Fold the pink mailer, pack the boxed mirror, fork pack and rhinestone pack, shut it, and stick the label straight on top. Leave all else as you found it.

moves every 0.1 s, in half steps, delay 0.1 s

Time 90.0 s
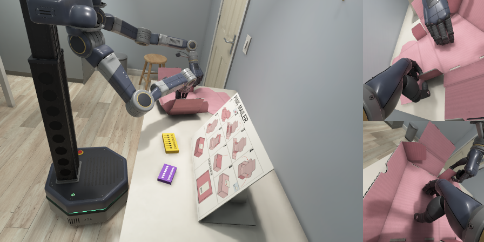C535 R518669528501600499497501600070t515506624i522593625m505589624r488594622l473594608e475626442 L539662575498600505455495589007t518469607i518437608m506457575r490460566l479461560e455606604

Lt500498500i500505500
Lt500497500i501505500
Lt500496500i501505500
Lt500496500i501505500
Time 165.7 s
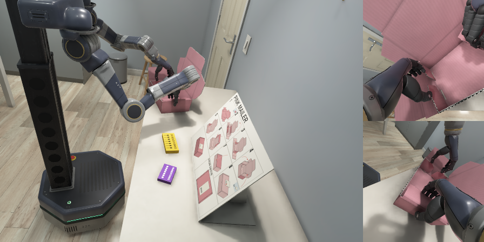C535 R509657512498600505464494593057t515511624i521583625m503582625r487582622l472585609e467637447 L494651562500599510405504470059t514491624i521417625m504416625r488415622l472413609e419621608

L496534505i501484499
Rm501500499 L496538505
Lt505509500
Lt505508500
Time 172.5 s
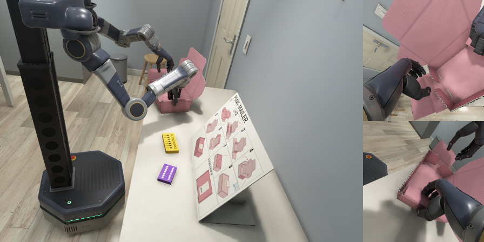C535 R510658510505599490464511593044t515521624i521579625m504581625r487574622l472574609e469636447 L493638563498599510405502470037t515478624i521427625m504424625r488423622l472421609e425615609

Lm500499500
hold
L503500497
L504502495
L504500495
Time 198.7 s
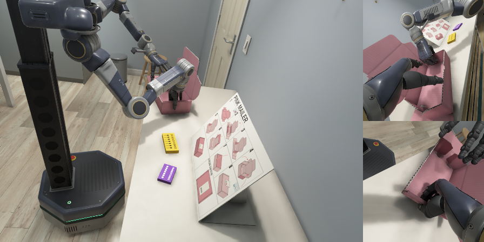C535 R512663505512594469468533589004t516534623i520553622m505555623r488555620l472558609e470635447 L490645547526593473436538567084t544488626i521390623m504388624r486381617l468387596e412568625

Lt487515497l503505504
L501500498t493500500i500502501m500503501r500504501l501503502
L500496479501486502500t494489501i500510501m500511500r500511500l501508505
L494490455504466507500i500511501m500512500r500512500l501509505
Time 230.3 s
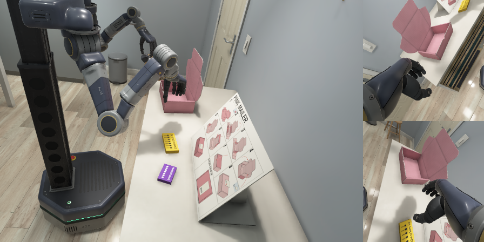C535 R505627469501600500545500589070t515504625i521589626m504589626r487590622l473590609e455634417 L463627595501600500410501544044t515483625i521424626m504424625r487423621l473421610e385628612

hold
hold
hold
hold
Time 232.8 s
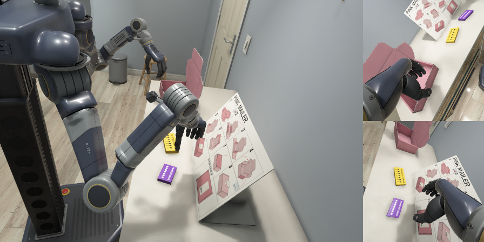C535 R520627389500600500548500588070t515504625i521589626m504589626r487590622l473590609e469634339 L482627515500600500412500548044t515483625i521424626m504424625r487423621l473421610e405628536

B496461497
B497470498
B498479499
B499489500
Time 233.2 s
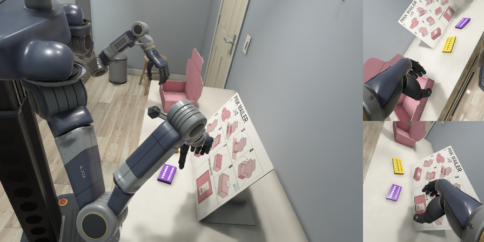C535 R522627375500600500548500588070t515504625i521589626m504589626r487590622l473590609e471634327 L485627502500600500412500548044t515483625i521424626m504424625r487423621l473421610e408628524

hold
hold
hold
hold
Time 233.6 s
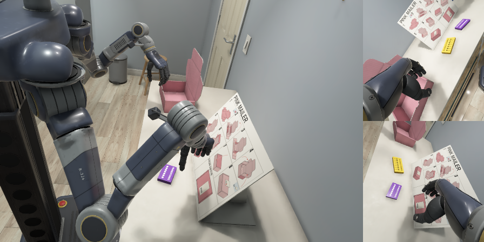C535 R522627374500600499548500588070t515504625i521589626m504589626r487590622l473590609e471634324 L485627501500600500412500548044t515483625i521424626m504424625r487423621l473421610e409628522

hold
Ri500501500
Rt500494500i500508498m500504499r500501500
Rt498480497i500522493m499516496r500509498l499505498
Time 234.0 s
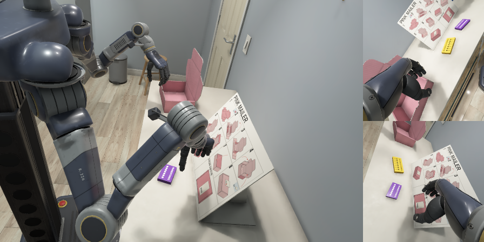C535 R522627374500600500548500588070t515504625i521590626m504589626r487590622l473590609e471634324 L486627501500600500412500548044t515483625i521424626m504424625r487423621l473421610e409628522

Rt498469490i500530488m499529490r500518496l499513494
Rt498469485i500528486m500534485r500530490l497526484
Rt501478484i500520487r500529487l497531477
Rt499489490i500511492m500514491
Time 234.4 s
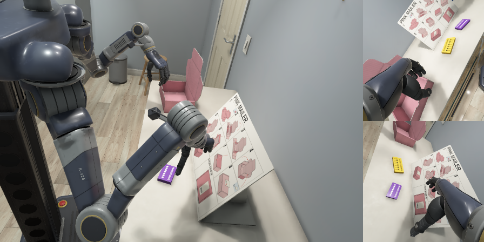C535 R522627374500600499548500588096t514468611i521625611m504625612r487619613l471613596e471634324 L486627501500600500412500548044t515483625i521424626m504424625r487423621l473421610e409628522

Rt501496495r500511492
Rr500506496
R500498490500504500500l499502497
R505496454500520500500e476486465
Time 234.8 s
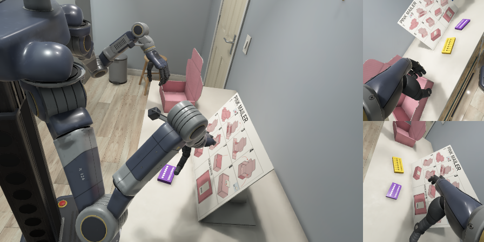C535 R523627373500600499549500587096t515464606i521630607m504631608r487630605l470623586e471634324 L486627501500600500412500548044t515483625i521424626m504424625r487423621l473421610e409628522

R513492417500536500500e454474435
R514492401500544500500e447470433
R514494401500544500500e451480455
R516494403500544500500e465492477
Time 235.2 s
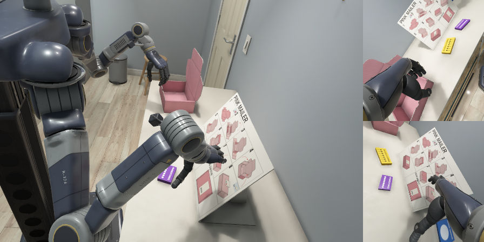C535 R525626356500600499570500571096t515464606i521630607m504631608r487631605l470622587e463630313 L485627501500600500412500548044t515483625i521424626m504424625r487423621l473421610e409628522

R523496407500544500500e477496486
R536502412500544500500e488496491
R549510417500542500500e500494494
R562520431498536500500e511492497
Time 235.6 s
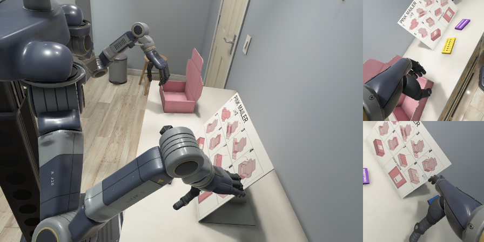C535 R532626336500600500590500544096t515464606i521630607m504631608r487631605l470622587e457628309 L486627501500600500412500548044t515483625i521424626m504424625r487423621l473421610e409628522

R574526444499532498500e522490501
R579530454499530498500e533494508
R582532461498528500500e542496515
R583532463498526500500e544490513
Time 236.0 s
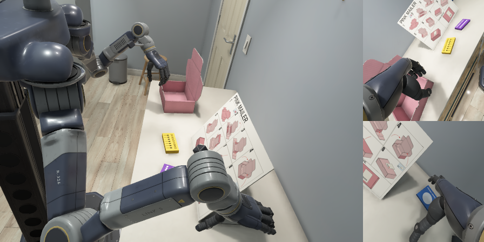C535 R549632323499600500598501520096t515464606i521630607m504631608r487631605l470622587e461626309 L486627501500600500412500548044t515483625i521424626m504424625r487423621l473421610e409628522

R583532463499526498500e543484511
R582532461499528498500
R582532461499528498500
R583534463499528498500
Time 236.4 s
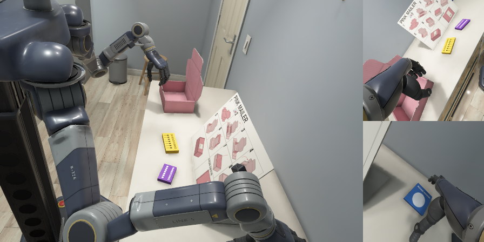C535 R568639314499600500600501499096t515464606i521630607m504631608r487631605l470622587e471623312 L486627501500600500412500548044t515483625i521424626m504424625r487423621l473421610e409628522

R579538466499526498500
R562556474499520498500
R539576485499512498500
R518590494499506498500
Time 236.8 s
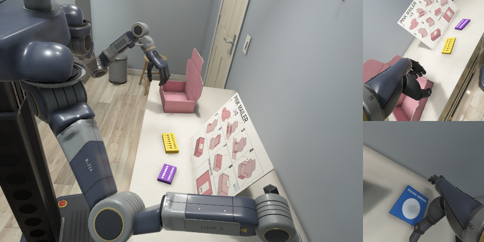C535 R584653307499600500598501481096t515464606i521630607m504631608r487631605l470622587e482618317 L486627501500600500412500548044t515483625i521424626m504424625r487423621l473421610e409628522

R504586501e494522515
R499552506
R497516503
hold
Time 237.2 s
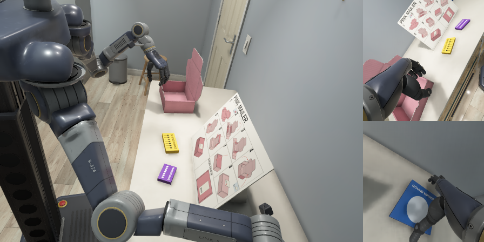C535 R584665306500600500598500480096t515464606i521630607m504631608r487631605l470622587e481622319 L486627501500600500412500548044t515483625i521424626m504424625r487423621l473421610e409628522

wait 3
R500498502
hold
R500496502
hold
hold
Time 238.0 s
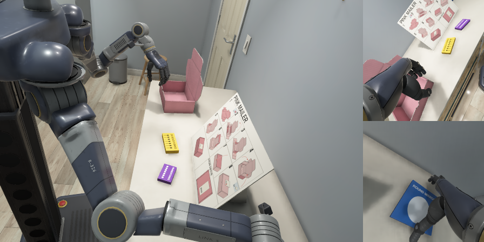C535 R585665307500600500598500480096t515464606i521630607m504631608r487631605l470622587e482622319 L486627501500600500412500548044t515483625i521424626m504424625r487423621l473421610e409628522

R498502500t500501501i500499501m500499501r500498501l500501499
R498522500t500508507i500491508m500491508r500490508l502491509
R498540501t500512510i500488510m500488510r500487510l502488511
R496530501t500511509i500488510m500488510r500488509l502489510
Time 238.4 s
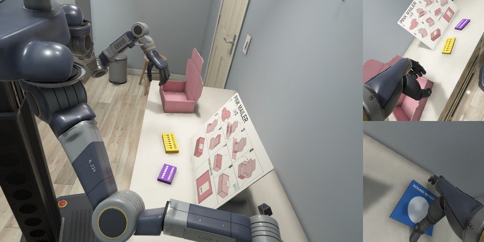C535 R585667307500600500598500480096t515465608i521628609m504629610r487628607l470621588e482622320 L486627501500600500412500548044t515483625i521424626m504424625r487423621l473421610e409628522

Rt501508505i500487508m500487508r500488508l501491507
Rt501500501i500494504m500496502r500495503l500499501
Rt500499498i500499500m500501498r500499500l500501499
Ri500501498r501500500
